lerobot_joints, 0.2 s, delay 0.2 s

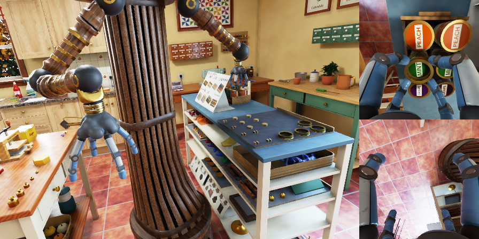R joints -62 -48 69 122 45 -98 -81, 376 -506 155, 0 0 -100, 0 100 0, 195, tips 0 -110 179, 109 0 179, 0 109 179, -109 0 179. L joints 60 50 76 74 -48 -90 -23, -12 906 127, 0 0 -100, 27 -96 0, 67, tips 0 43 179, 44 0 179, 0 -44 179, -43 0 178. Torso joints 642. Base. Camera 1030 -733 505, -71 62 -33, 68 73 -9
{"right_j1.pos": -62.2, "right_j2.pos": -48.4, "right_j3.pos": 69.2, "right_j4.pos": 122.4, "right_j5.pos": 44.9, "right_j6.pos": -97.6, "right_j7.pos": -80.6, "right_grip.pos": 100, "right_thumb_x.pos": 0.0, "right_thumb_y.pos": -109.6, "right_thumb_z.pos": 178.9, "right_index_x.pos": 109.4, "right_index_y.pos": 0.0, "right_index_z.pos": 179.0, "right_middle_x.pos": 0.0, "right_middle_y.pos": 109.4, "right_middle_z.pos": 179.0, "right_ring_x.pos": -109.4, "right_ring_y.pos": 0.0, "right_ring_z.pos": 179.0, "left_j1.pos": 59.9, "left_j2.pos": 49.9, "left_j3.pos": 75.9, "left_j4.pos": 73.7, "left_j5.pos": -47.8, "left_j6.pos": -90.0, "left_j7.pos": -22.6, "left_grip.pos": 34, "left_thumb_x.pos": 0.0, "left_thumb_y.pos": 43.4, "left_thumb_z.pos": 178.8, "left_index_x.pos": 44.0, "left_index_y.pos": -0.2, "left_index_z.pos": 178.6, "left_middle_x.pos": 0.2, "left_middle_y.pos": -43.5, "left_middle_z.pos": 178.9, "left_ring_x.pos": -43.1, "left_ring_y.pos": -0.1, "left_ring_z.pos": 178.3, "t1.pos": 642.2, "forward.pos": 0.0, "left.pos": 0.0, "turn_left.pos": 0.0}

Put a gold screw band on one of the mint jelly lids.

{"right_j1.pos": -62.2, "right_j2.pos": -48.4, "right_j3.pos": 69.2, "right_j4.pos": 122.4, "right_j5.pos": 44.9, "right_j6.pos": -97.6, "right_j7.pos": -80.6, "right_grip.pos": 100, "right_thumb_x.pos": 0.0, "right_thumb_y.pos": -109.6, "right_thumb_z.pos": 178.9, "right_index_x.pos": 109.4, "right_index_y.pos": 0.0, "right_index_z.pos": 179.0, "right_middle_x.pos": 0.0, "right_middle_y.pos": 109.4, "right_middle_z.pos": 179.0, "right_ring_x.pos": -109.4, "right_ring_y.pos": 0.0, "right_ring_z.pos": 179.0, "left_j1.pos": 60.1, "left_j2.pos": 49.4, "left_j3.pos": 76.0, "left_j4.pos": 73.0, "left_j5.pos": -47.4, "left_j6.pos": -89.1, "left_j7.pos": -22.3, "left_grip.pos": 32, "left_thumb_x.pos": 0.0, "left_thumb_y.pos": 42.7, "left_thumb_z.pos": 178.3, "left_index_x.pos": 43.0, "left_index_y.pos": -0.3, "left_index_z.pos": 178.1, "left_middle_x.pos": 0.1, "left_middle_y.pos": -42.7, "left_middle_z.pos": 178.4, "left_ring_x.pos": -42.7, "left_ring_y.pos": -0.2, "left_ring_z.pos": 177.8, "t1.pos": 642.3, "forward.pos": 0.1, "left.pos": -0.1, "turn_left.pos": 0.0}
